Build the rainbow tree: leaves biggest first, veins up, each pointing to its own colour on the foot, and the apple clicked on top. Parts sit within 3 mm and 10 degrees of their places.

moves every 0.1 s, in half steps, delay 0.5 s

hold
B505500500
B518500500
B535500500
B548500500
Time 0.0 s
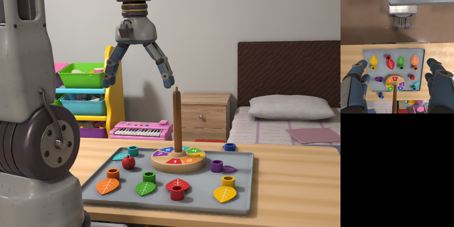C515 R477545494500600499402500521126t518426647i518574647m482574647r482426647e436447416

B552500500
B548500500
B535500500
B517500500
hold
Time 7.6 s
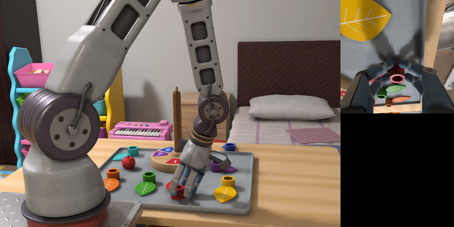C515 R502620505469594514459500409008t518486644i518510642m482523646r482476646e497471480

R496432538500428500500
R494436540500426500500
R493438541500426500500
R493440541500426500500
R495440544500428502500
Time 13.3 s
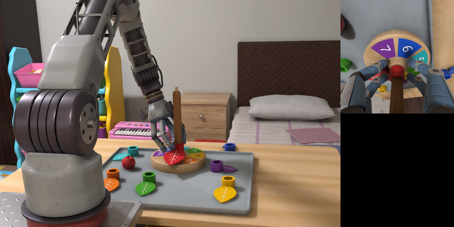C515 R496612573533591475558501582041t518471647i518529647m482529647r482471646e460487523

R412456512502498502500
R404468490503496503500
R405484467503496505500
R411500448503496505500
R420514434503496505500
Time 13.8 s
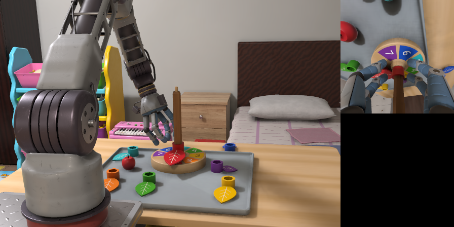C515 R486604578534591475557501582044t518470647i518530647m482530647r482470646e454485523

R428524423505496505500
R438532419503496505500
R442534418503496505500
R443534422503498505500
R451528430503498505500
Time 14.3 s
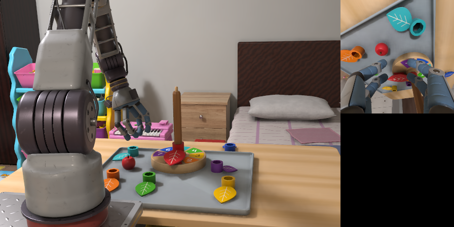C515 R463601569532592479554500584044t518470647i518530647m482530647r482470646e443476515

R464522447
R477516466
R487508485
R495502495
hold
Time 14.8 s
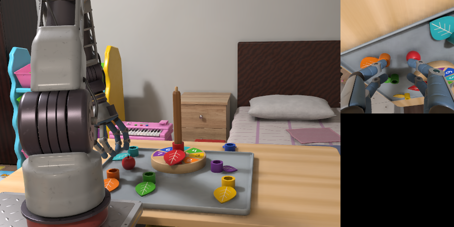C515 R449609549529594483552499586044t518470647i518530647m482530647r482470646e436470508

hold
hold
R502510498
R501522496498500502500
R501538494
R501544496t500502500i500498500m500498500r500502500
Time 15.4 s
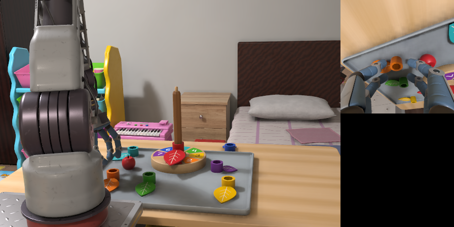C515 R445611545529594483552500586044t518470647i518530647m482530647r482470646e434470507

R501538496t500505500i500494500m500494500r500505500
R500528498t500508500m500495500r500508500
R500514500t500505500i500494500m500495500r500505500
Rt500505500i500494500m500495500r500505500
R500500500t500501499i500498499m500497499r500502499
Rt500504499i500494498m500492498r500507498
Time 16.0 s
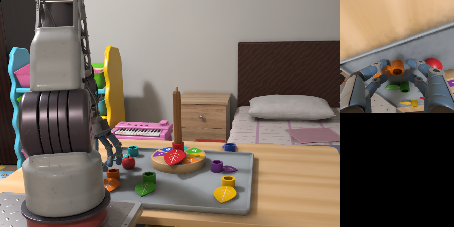C515 R446619544528594482552501586042t518471647i518529647m482529647r482471646e434475513

R500500500498500500500t500506498i500490496m500488496r500513496
Rt500507498i500489497m500486496r500514496
hold
Ri500497499
R502490500
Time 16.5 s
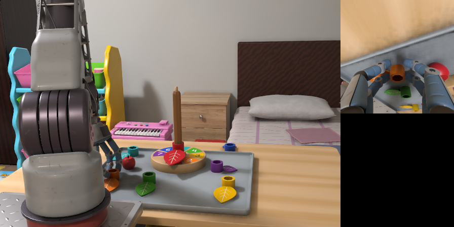C515 R446621544528594482552501586026t518479646i518521646m482525647r482476647e433476514

R502472500
R507446504500496500500
R515420507500492500500
R528400514500486500500
R537394518500478500500
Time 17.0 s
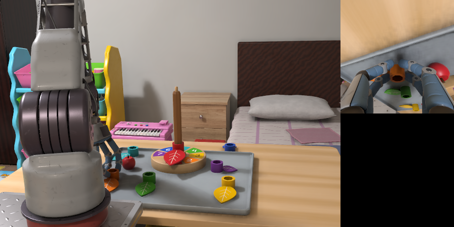C515 R446621544528594481552502586008t518486644i518510643m482524647r482476646e433476514

R546394522500470500500
R552396525500466498500
R557400529500466498500
R561404531500466498500
R564406534500468500500
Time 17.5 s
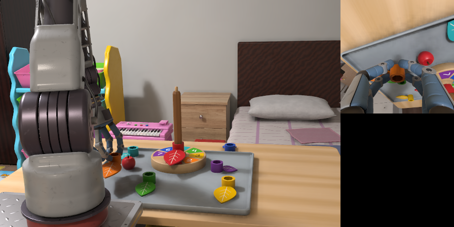C515 R450603546529594484545501589008t518486644i518510643m482524647r482476646e437465500

R568410535500468498500
R572414536500466498500
R578418537500466498500m500487496
R583428540500468500500
R587444543500472498500
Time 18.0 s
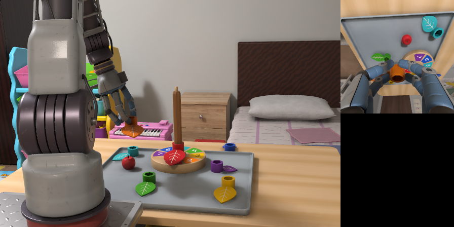C515 R464578553533594493518501598008t518486644i518510643m482524647r482476646e443456485

R581464540500480498500
R567482533500490498500
R546494522500496500500
R522500511
R507502504
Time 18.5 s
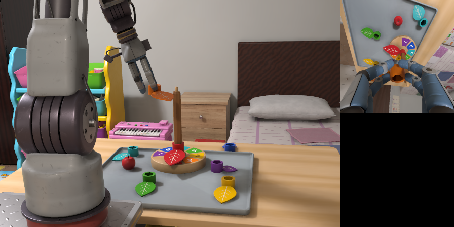C515 R483558564533594503490501600008t518486644i518510643m482524646r482476646e449454479

hold
hold
hold
R498510500500500498500
R498522500499500496500
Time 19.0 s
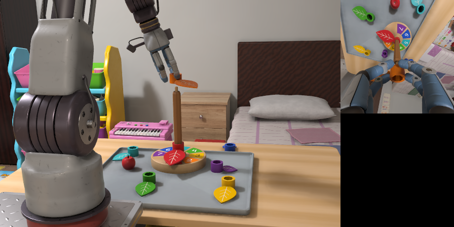C515 R495555570532594505483501599008t518486644i518510643m482524646r482476646e453456483

R500530500
R500530500
R500530500
R500532500
R500536500
R500544500500500498500
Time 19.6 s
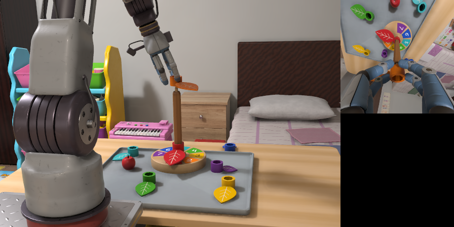C515 R495558570534594505483501599008t518486644i518510643m482524646r482476646e453457484

R500558502501500494500
R498572502500500492500
R498580500500500490500
R500582500502500490500
R500580500
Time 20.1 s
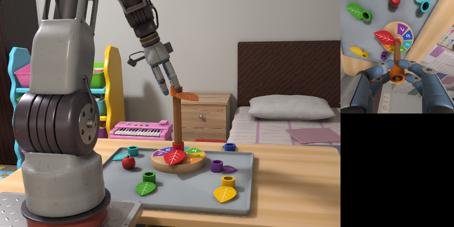C515 R495567570535594505483501599008t518486644i518510643m482524646r482476646e454458488

R500580500
R500580502
R500578502
R500564500t500496500i500505501m500491497r500509497
R500546500t500490502i500513503m500499499r500501499
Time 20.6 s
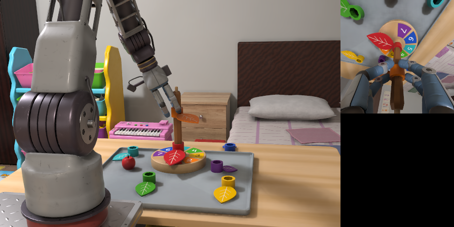C515 R495586570541591506483502599008t518486644i518510643m482523646r482476646e454464498

R500524500t500486503i500517504m500505500r500496500
R500510500t500489502i500514502m500506500r500495500
Ri500508501
hold
hold
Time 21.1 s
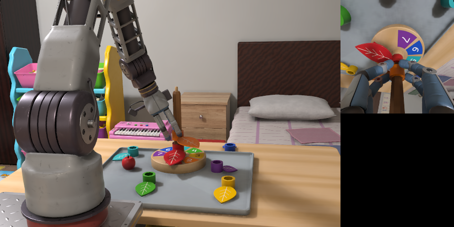C515 R495603570541591506483502599017t518482644i518515644m482524646r482475646e457472508

R486488497t500499500i500502500r500499500
R470476489
R449464469500502498500i500501500
R442464445500508500500
R444472418500526502500
R458488401499544504500
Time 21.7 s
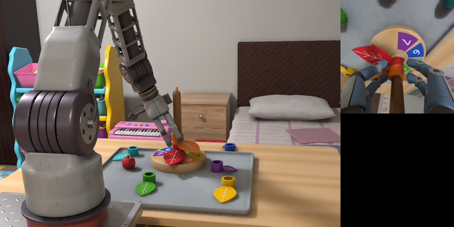C515 R495604570541591506483501599041t518471646i518529646m482530646r482471646e456472509

R472504390499560504500
R487512387501568504500
R507522389501572504500
R528526396501572504500
R560530413501574504500
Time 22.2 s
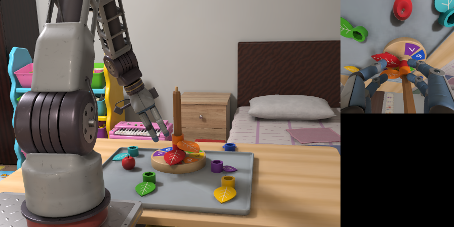C515 R483597557542591501494501600043t518470646i518530646m482530646r482470646e449463498

R586528434503574505500
R606528461503572505500
R614524481503572503500
R618522501502572500500
R618518511504570501500
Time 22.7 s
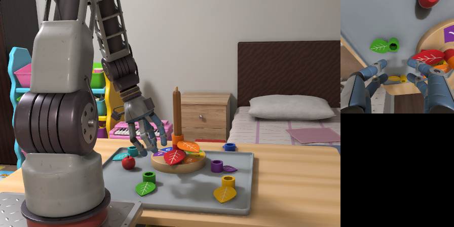C515 R483600531535592482545500589043t518470646i518530646m482530646r482470646e452461494

R617518517504560501500
R612516514502548498500
R589516513500530498500
R563510509500516498500
R536506506
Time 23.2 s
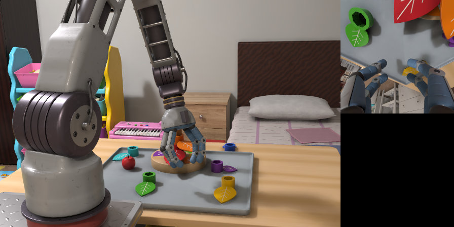C515 R510607522513594467592501538043t518470646i518530646m482530646r482470646e478470498

R516502501
hold
hold
hold
R498510500
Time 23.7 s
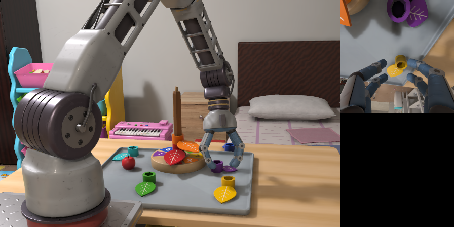C515 R532611526502594466600500508043t518470646i518530646m482530646r482470646e492479500

R498522500
R498538500
R498542500t500501500i500499500m500499500r500501500
R498538500500498502500t500505500i500495500m500495500r500505500
R498528500t500508500i500492500m500492500r500508500
R500516500t500505500i500495500m500494500r500509500
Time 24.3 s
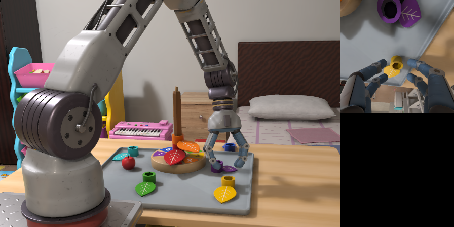C515 R533612526503594466600500508043t518470646i518530646m482530646r482470646e492480501

Rt500505500i500495500m500496500r500504500
Rt500504500i500495500m500501500r500499500
Rt500503499i500496499m500495499r500505499
Rt500504498i500492497m500489497r500511497
Rt500506497i500490496m500485495r500515495
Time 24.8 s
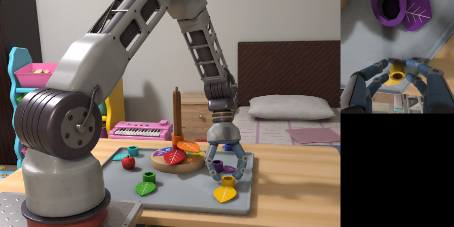C515 R533621526502594466600501509032t518476646i518525646m482525646r482475646e495485504

Rt500505498m500486496
R500490500
R500474500i500499500r500513496
R495448503500496500500
R490424508500490500500
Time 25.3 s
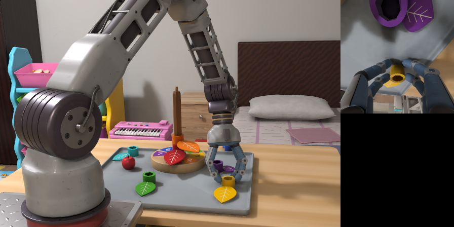C515 R533621525502594466600501509018t518482645i518516645m482524646r482476647e495485504

R484404517500474500500
R479396522500456500500
R470394526500442500500
R467394530500434500500
R464396533500432500500
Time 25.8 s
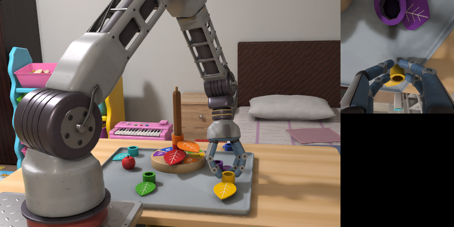C515 R532614526503594466599501511008t518486643i518511643m482524646r482477646e491480500

R462398535500430500500
R459402538500430498500
R456406544498432498500
R450412551498432500500
R447418558500432500500
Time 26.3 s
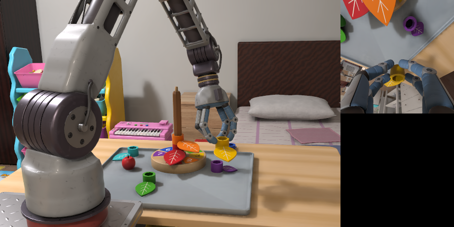C515 R526588532517594472585500552008t518486643i518511643m482524646r482477646e474464490

R443430566500432500500
R439444573500432500500
R438464579500436500500
R438480581500446500500
R445494576500464500500
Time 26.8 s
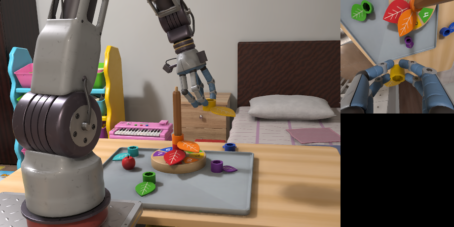C515 R515565544531594486540500591008t518486643i518511643m482524646r482477646e459455478

R456502560500480500500
R474504537
R486502519
hold
hold
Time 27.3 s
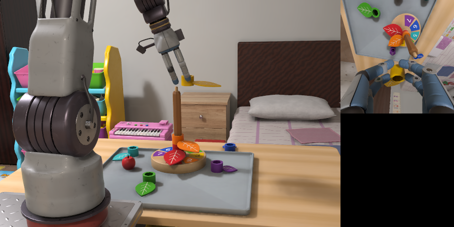C515 R500554563534594504489500599008t518486643i518511643m482524646r482477646e453455479

hold
hold
hold
R500512500500498500500
R500524498500498498500
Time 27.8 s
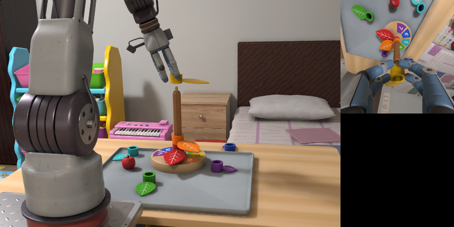C515 R495555570533594505483500599008t518486643i518511643m482524646r482477646e452456483

R500532498
R498530498500498498500
R500530500500498498500
R500532500
R500538502
R500546500
R500560500501500496500
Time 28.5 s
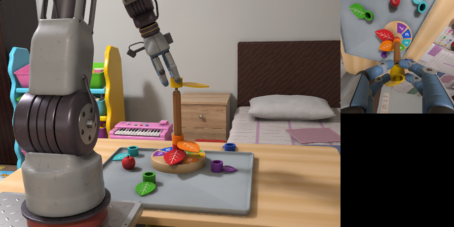C515 R495559570534594506482500598008t518486643i518511643m482524646r482477646e453457484

R500574500502500492500
R498582502503500488500
R500584500502500490500
R500582500501500494500
R500578500
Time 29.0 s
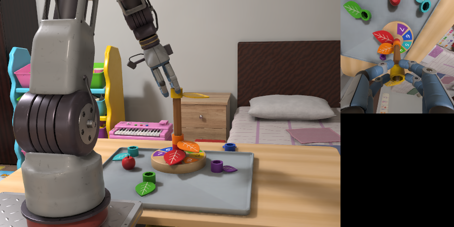C515 R495569570535593506482500598008t518486643i518511643m482524646r482477646e454459489

R500566502t500496501i500504501m500491497r500509497
R500550500t500490503i500512503m500499500r500501500
R500526500t500486503i500517504m500505501r500495501
R500510500t500489502r500495501
Ri500508501m500505500r500495500
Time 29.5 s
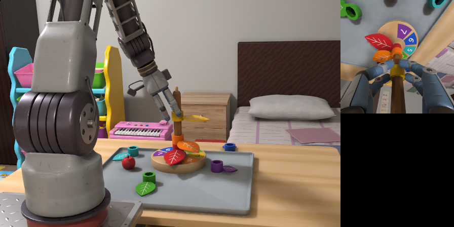C515 R495589570541591507482500598008t518486643i518511643m482524646r482477646e455466500

Rm500502500r500498500
hold
R492494498t500499500i500502500m500501500r500499500
R481486494i500501500
R463480482500502500500t500499500
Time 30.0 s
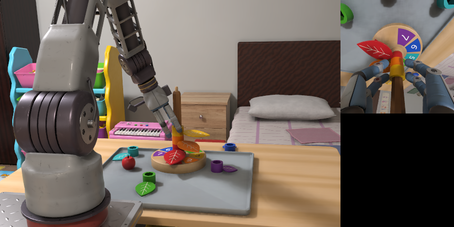C515 R495598570541591508482500598038t518472647i518527647m482528647r482472647e456468504

R444482466500508502500
R436494447499522504500
R440514434498544508500
R452534426500558510500
R463546425501566513500
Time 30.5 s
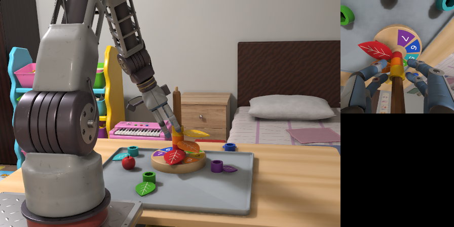C515 R492596569541591508482500598043t518471647i518530647m482530647r482470647e454467502

R471552424503566513500
R477556428503564513500
R481550437502550509500
R486540450501532506500
R491526467502516502500
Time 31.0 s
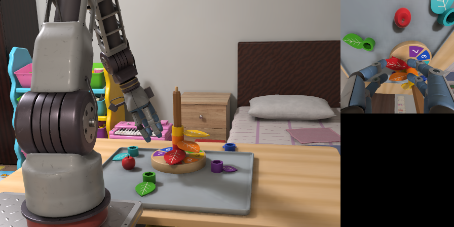C515 R480597555538592497508500600043t518470647i518530647m482530647r482470647e449464499

R496514483
R499506494
hold
hold
hold
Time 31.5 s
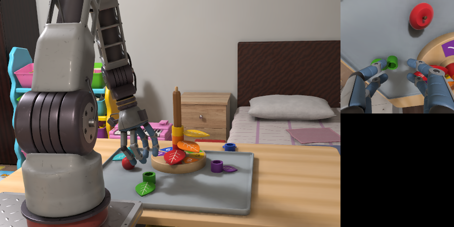C515 R473610537526595484553500585043t518470647i518530647m482530647r482470647e451467503

R500510500
R498522498500500502500
R498536498498500502500
R500540498t500502500i500498500m500498500r500503500
R500538498t500506500i500495500m500494500r500506500
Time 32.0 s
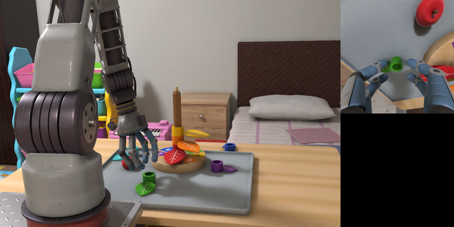C515 R473611536526595484554500584043t518470647i518530647m482530647r482470647e451467503

R500528498i500495500
R500516500t500505500i500495500m500494500r500506500
Rt500505500i500495500m500494500r500506500
Rt500504500i500495500m500499500r500501500
Rt500502499i500497499m500495498r500505498
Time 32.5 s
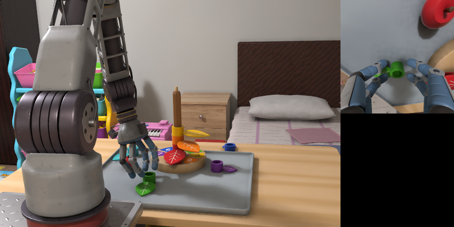C515 R473619535525595483554501584039t518473647i518528647m482528647r482472647e452472509

Rt500504498i500493497m500489496r500511496
Rt500507497i500489496m500485495r500515495
Ri500491497
R500490500
R500474500t500501500r500515496
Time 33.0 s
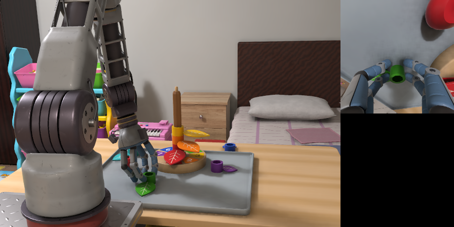C515 R473621535525595483554501584024t518480646i518521646m482525647r482475647e453473511

R502448500500492500500
R503422503500480500500
R505408505500462500500
R507410506500446500500
R509418504500434498500
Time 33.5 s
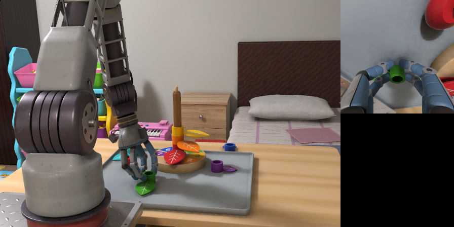C515 R473619535525595483554501584008t518487644i518510643m482524646r482477647e452472509

R511422504500430498500
R511426506500430498500
R513428507498432500500
R513430507498434500500
R513434507500438500500
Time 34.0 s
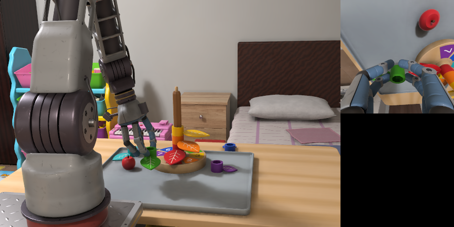C515 R475599537529595493522500598007t518487644i518510643m482524646r482477647e449459490

R513440507500442498500
R513444507500444498500
R514448509500448500500
R516450512500450500500
R517454514500452500500
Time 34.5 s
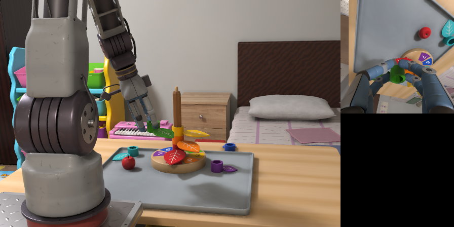C515 R478581539528595510464500593007t518487644i518510643m482524646r482477647e448451469

R517454516500452498500
R521458519500452498500
R522460521498452498500
R526464524498452500500
R529466529500450500500
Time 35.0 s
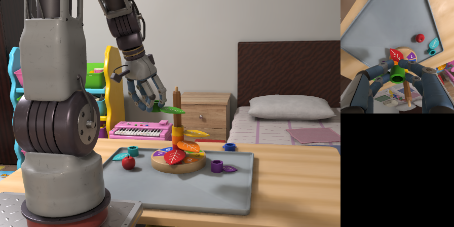C515 R481568542521595522427500569007t518487644i518510643m482524646r482477647e447448457

R533472536500448500500
R536476540500446498500
R541484550500444498500
R549490558500444500500
R550496562500454500500
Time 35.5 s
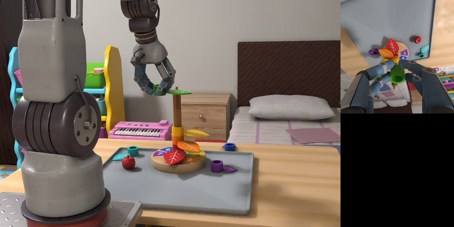C515 R487558548510595528406500533007t518487644i518510643m482524646r482477647e448448456

R544502552500472500500
R527504536500486498500
R514504519
hold
hold
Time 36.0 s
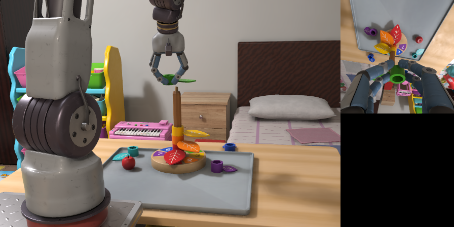C515 R497554561496595530401499489007t518487644i518510643m482524646r482477647e457452468

hold
hold
R500510500
R500522500502502500500
R500530500
R500530500
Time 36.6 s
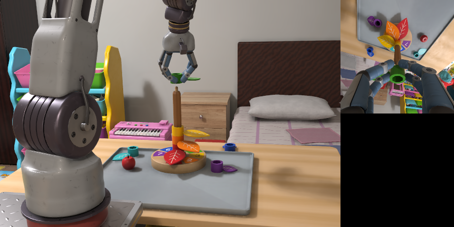C515 R501555566495595530402500482007t518487644i518510643m482524646r482477647e460454473

R500532500
R500534500
R500540500
R500552500
R500566500
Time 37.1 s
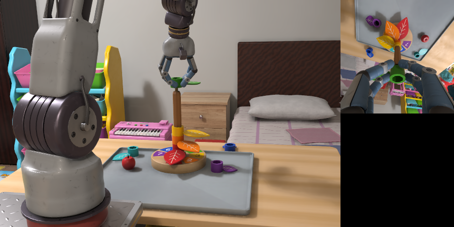C515 R501560566495595530401500483007t518487644i518510643m482524646r482477647e461454475

R500576502
R500582500
R500580500i500501500r500514495
R500566500t500496501i500505501m500490497r500509497
R500548502t500489502i500513503m500499499r500501499
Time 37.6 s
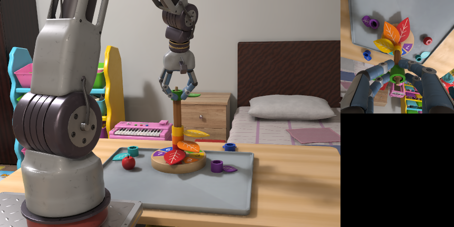C515 R501572566495595530401500483007t518487644i518510643m482524646r482477647e464457480

R500526500t500486503i500517504m500504500r500495500
Rt500489502m500505500r500494500
Rm500505500
Ri500503500m500502500
hold
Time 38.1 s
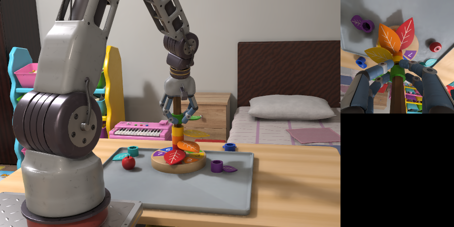C515 R500589566495595530401500483017t518482645i518515644m482524646r482476647e470462489

R502494492t500499500i500502500m500501500
R502484480
R493472458500502500500t500499500
R477466436500504500500
R451476430496510499500
